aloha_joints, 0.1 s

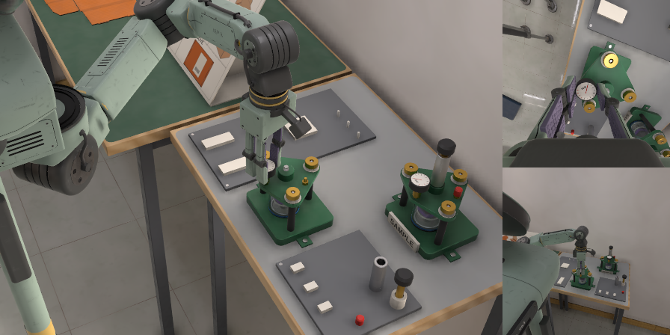R joints -36 102 62 121 -116 -107 163, 550 -159 143, 0 0 -100, 96 27 0, 34. Torso joints 589. Base. Camera 64 -927 1005, 37 62 -69, 86 -50 1
[-0.636, 1.783, 1.085, 2.106, -2.021, -1.861, 2.854, 0.29, 0.589, 0.000, 0.000, 0.000]

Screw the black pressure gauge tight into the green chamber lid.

[-0.638, 1.784, 1.084, 2.110, -2.015, -1.856, 2.846, 0.37, 0.589, 0.000, 0.000, 0.000]
